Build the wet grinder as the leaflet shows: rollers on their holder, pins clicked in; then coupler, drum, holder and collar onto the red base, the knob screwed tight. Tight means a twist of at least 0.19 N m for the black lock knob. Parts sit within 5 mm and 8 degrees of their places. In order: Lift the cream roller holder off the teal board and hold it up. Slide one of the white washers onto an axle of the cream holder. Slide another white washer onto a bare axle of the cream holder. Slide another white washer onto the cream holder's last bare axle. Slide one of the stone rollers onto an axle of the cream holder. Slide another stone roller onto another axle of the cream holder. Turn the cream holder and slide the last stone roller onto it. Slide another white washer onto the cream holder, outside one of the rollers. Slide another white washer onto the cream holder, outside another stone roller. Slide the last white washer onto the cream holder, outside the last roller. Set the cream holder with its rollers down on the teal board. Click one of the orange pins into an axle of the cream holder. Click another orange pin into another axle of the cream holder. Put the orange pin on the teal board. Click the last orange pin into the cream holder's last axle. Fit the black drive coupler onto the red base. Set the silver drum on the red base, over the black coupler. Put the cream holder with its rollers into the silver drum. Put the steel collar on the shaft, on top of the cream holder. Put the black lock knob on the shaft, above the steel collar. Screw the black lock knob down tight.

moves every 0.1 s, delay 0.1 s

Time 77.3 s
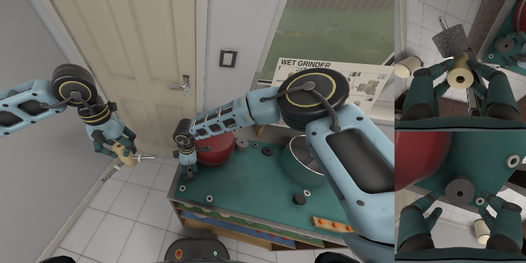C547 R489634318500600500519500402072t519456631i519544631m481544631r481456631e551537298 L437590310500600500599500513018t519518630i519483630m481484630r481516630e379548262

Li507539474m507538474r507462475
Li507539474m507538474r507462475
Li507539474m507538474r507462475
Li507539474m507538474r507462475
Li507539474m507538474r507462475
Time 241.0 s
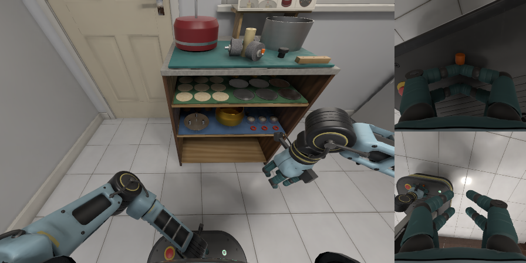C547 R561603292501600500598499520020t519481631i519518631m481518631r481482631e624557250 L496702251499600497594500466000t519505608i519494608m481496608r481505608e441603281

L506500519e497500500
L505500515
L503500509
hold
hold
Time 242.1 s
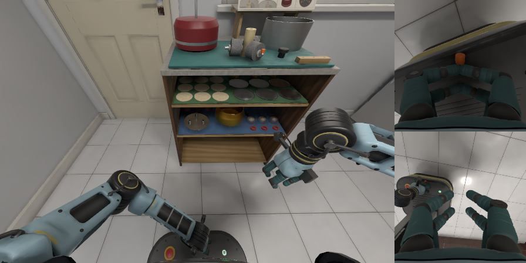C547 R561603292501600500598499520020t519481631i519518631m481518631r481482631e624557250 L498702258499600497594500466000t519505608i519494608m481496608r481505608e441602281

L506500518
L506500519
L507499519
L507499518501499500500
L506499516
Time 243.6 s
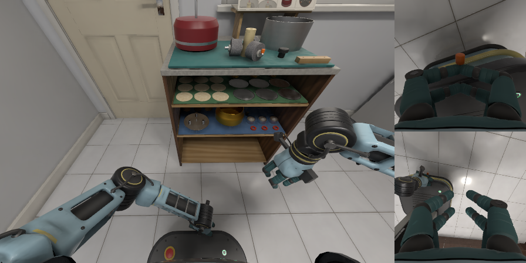C547 R561603292501600500598499520020t519481631i519518631m481518631r481482631e624557250 L504702273499600497594500467000t519505608i519494608m481496608r481505608e445600283

L502499507
L502499505
L502499504
L501500503
hold
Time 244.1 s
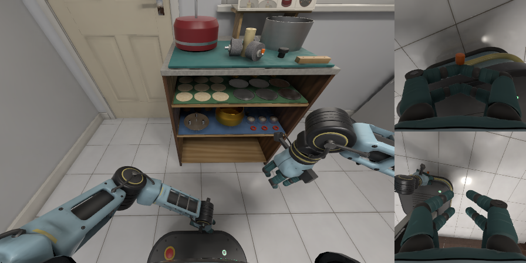C547 R561603292501600500598499520020t519481631i519518631m481518631r481482631e624557250 L505702275499600497594500467000t519505608i519494608m481496608r481505608e446600283

hold
hold
L500497500
L500494502
L501488504
L501483505
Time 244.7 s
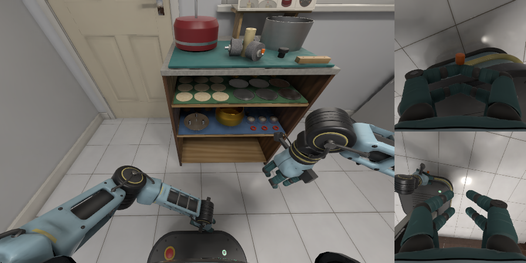C547 R561603292501600500598499520020t519481631i519518631m481518631r481482631e624557250 L505701276499600497594500467000t519505608i519494608m481496608r481505608e445599284

L500478507
L497474508500499500500
L491467511500498500500
L484461513500496500500
L476454516500494500500
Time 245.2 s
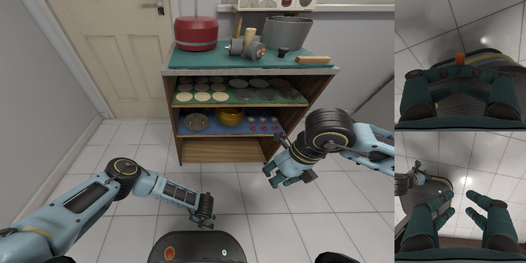C547 R561603292501600500598499520020t519481631i519518631m481518631r481482631e624557250 L503691279499600497595500468000t519505608i519494608m481496608r481505608e442594287

L471449517500493500500
L468446518500492500500
L467445518500492501500
L466445519500492501500e459461506
L466445518500492501500e459461502
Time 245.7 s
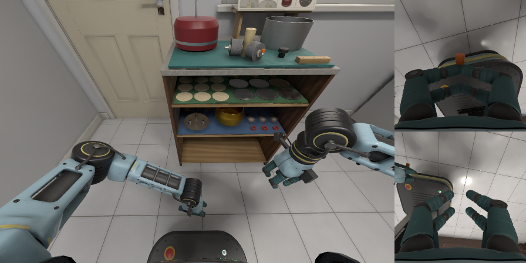C547 R561603292501600500598499520020t519481631i519518631m481518631r481482631e624557249 L491668287500600498598500479000t519505608i519494608m481496608r481505608e423579294

L466444517500492501500e459461498
L465444515500492501500e458463493
L464444512500492501500e458465488
L463445509500492501500e456466483
L462445506500492500500e458467478
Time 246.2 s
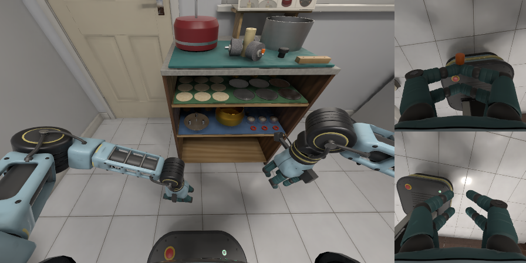C547 R562603292501600500598499520020t519481631i519518631m481518631r481482631e624557249 L478648293500600499599500489000t519505608i519494608m481496608r481505608e409566292

L462445503500492500500
L461444502500492501500
L461444502500493501500
L462444502500493501500
L462445502499493501500
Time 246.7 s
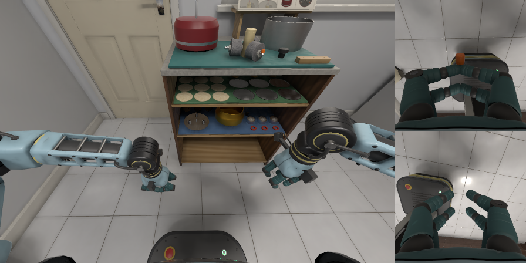C547 R562603292501600500598499520020t519481631i519518631m481518631r481482631e624557249 L463626295500600500600500499000t519505608i519494608m481496608r481505608e392554281

L463447502499493501500
L465450501499493500500
L471459501500494500500
L478469500
L487482500
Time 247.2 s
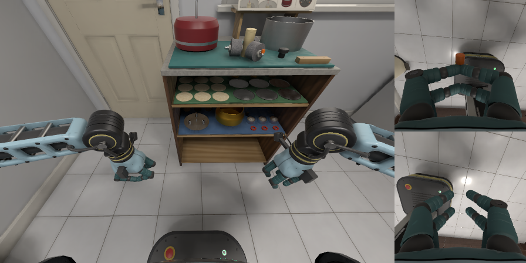C547 R562603292501600500598499520020t519481631i519518631m481518631r481482631e624557250 L449605295501600501600499509000t519505608i519494608m481496608r481505608e379548263

L494491500499499501500
hold
hold
hold
hold
R500498499 L500498499e499495499
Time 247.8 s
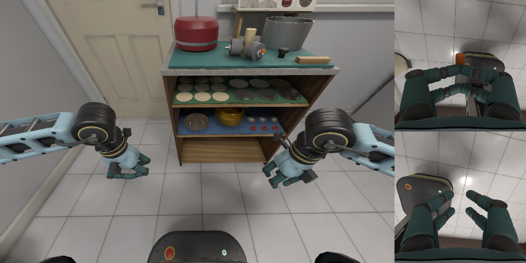C547 R562603292501600500598499520020t519481631i519518631m481518631r481482631e624557249 L447603296500600500600500510000t519505608i519494608m481496608r481505608e379547263

R500495499 L500495499e499493499
R500491499e500492500 L500491499e500489500
R500487499e500487501 L500486500e500486500
R500482500e500483501 L500482500e500482500
R500478500e500481501 L500478500e500480500
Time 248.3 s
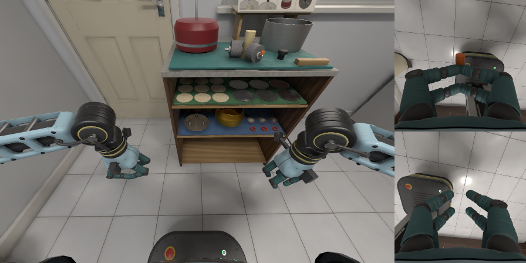C547 R562603292501600500598499520020t519481631i519518631m481518631r481482631e624557249 L447603295500600500600500510000t519505608i519494608m481496608r481505608e379547262

R500474500e500479501 L500474499e500478500
R500473499e500478501 L500473499e500477500
R500475499e500478501 L500475499e499477500
R500474499e500476501 L500475499e500476500
R500476499e500477501 L500476499e500477501
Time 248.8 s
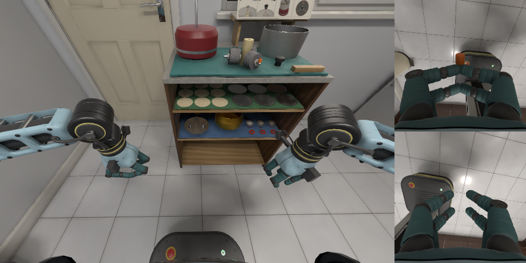C547 R562601292501600500598499520020t519481631i519518631m481518631r481482631e624556250 L447601295500600500600500510000t519505608i519494608m481496608r481505608e379546262

R500476499e500475501 L500476499e500476500
R500477499e500477501 L499477500e500477500
R500477500e500478501 L499477500e500478500
R500477500e500478501 L500477500e500477501
R499475499e500476501 L500475499e500476500
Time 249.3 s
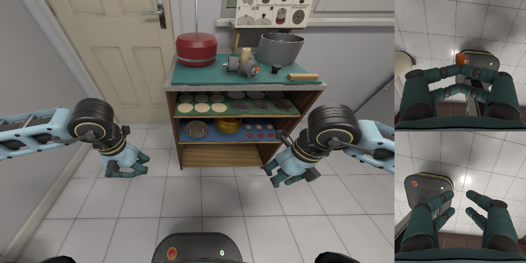C547 R562601292501600500598499520020t519481631i519518631m481518631r481482631e624555250 L447601296500600500600500510000t519505608i519494608m481496608r481505608e379545262

R500476499e500476501 L500476499e499476500
R500474499e500475501 L500474499e500475500
R500476499e500476500 L500476499e500476500
R500477499e500478501 L500477499e500478501
R500477499e500477500 L500477499e500477500
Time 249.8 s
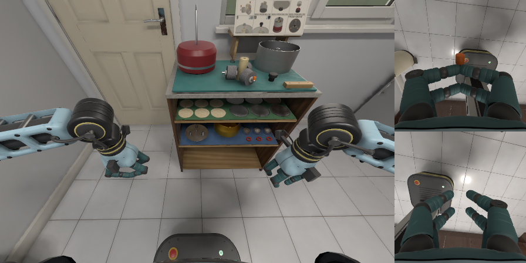C547 R562600292501600500598499520020t519481631i519518631m481518631r481482631e624555250 L447600295500600500600500510000t519505608i519494608m481496608r481505608e379545262

R500477499e500478501 L500477499e500477501
R500476499e500475501 L500476499e500476500
R500477499e500477501 L500477499e500477501
R500476499e500476501 L500476500e500475501
R500473499e500474501 L500473500e500474501
